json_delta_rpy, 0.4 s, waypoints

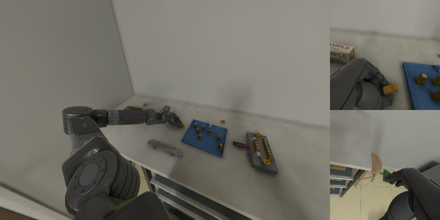R 319 -388 241, 0 0 -100, 100 0 0, 96, tips 15 -12 123, 21 106 124, 4 106 125, -13 107 122, -28 104 102. L 437 472 14, 47 -53 -71, -74 -67 1, 9, tips 15 -30 124, 15 -64 126, 6 -44 74, -10 -40 66, -21 -39 59. Base. Head 56 32. Camera 81 74 504, 44 70 -57, 82 -57 -7

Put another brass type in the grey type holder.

{"right": {"position": {"x": 0.0, "y": 0.0, "z": 0.1}, "rotation": {"roll": 0.0, "pitch": 0.1, "yaw": 0.0}}, "left": {"position": {"x": -0.1, "y": 0.0, "z": -0.1}, "grip": 0.00, "thumb": {"thumb_x": -0.5, "thumb_y": -5.7, "thumb_z": 0.0}, "index": {"index_x": 1.2, "index_y": 9.2, "index_z": 0.1}, "middle": {"middle_x": -0.1, "middle_y": -0.1, "middle_z": 0.1}, "ring": {"ring_x": -0.1, "ring_y": -0.2, "ring_z": -0.2}, "little": {"little_x": 0.2, "little_y": 0.0, "little_z": 0.2}}}
